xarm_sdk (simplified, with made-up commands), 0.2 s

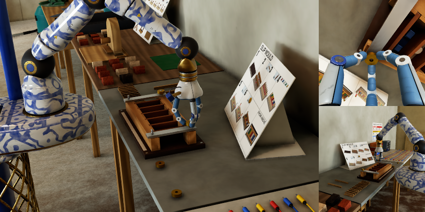R 541 -184 952, -1 0 -100, -13 99 0, 23, tips 0 -20 146, 17 9 146, -16 9 145. Base. Camera 257 -1726 1638, 11 92 -37, 99 -15 -7
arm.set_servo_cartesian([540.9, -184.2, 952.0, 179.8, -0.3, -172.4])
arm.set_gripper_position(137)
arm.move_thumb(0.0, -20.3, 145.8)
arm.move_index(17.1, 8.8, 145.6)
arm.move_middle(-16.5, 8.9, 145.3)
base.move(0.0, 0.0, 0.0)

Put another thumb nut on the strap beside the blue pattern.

arm.set_servo_cartesian([541.0, -184.9, 950.9, 179.8, -0.3, -189.4])
arm.set_gripper_position(44)
arm.move_thumb(0.0, -0.6, 135.9)
arm.move_index(-2.9, -6.2, 132.6)
arm.move_middle(2.5, -5.1, 133.3)
base.move(-0.1, -0.3, 0.0)
